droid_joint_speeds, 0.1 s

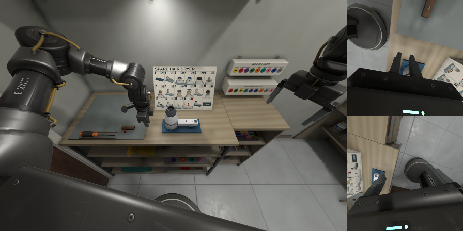R joints 141 35 -133 110 -68 34 -157, 485 -310 341, 0 0 -100, -73 -69 0, 110. L joints 105 32 -121 113 -64 3 -89, 479 242 116, 0 -1 -100, 98 22 -1, 21. Torso joints 747. Base. Camera 126 16 640, 64 14 -76, 21 -98 0

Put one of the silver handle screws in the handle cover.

[0.02, -0.01, 0.00, -0.02, -0.01, 0.03, -0.02, 0.00, 0.03, 0.44, -0.28, -0.19, 0.13, -0.01, -0.64, 0.81, -0.011, 0.000, 0.000, 0.00]
